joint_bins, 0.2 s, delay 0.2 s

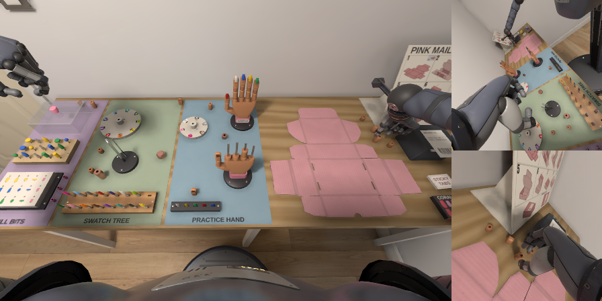R joints 86 63 -111 73 55 -67 100, 564 -581 55, 0 0 -100, 27 -96 0, 25, tips 15 27 125, 24 67 125, 6 67 125, -10 40 66, -21 39 60. L joints 83 77 -59 87 124 -101 -64, 440 409 324, 0 0 -100, -9 100 0, 14, tips 17 -26 106, 17 -68 108, 7 -44 74, -10 -40 66, -21 -39 60. Torso joints 694. Base. Head 0 56. Camera 121 0 591, 56 0 -83, 0 -100 0

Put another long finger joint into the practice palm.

124 126 128 125 127 131 130 53 128 127 129 128 128 128 128 128 128 128 129 128 128 128 128 128 128 128 128 128 128 128 39 128 128 128 128 128 128 128 128 128 128 128 128 128 128 128 128 128 128 128 128 128
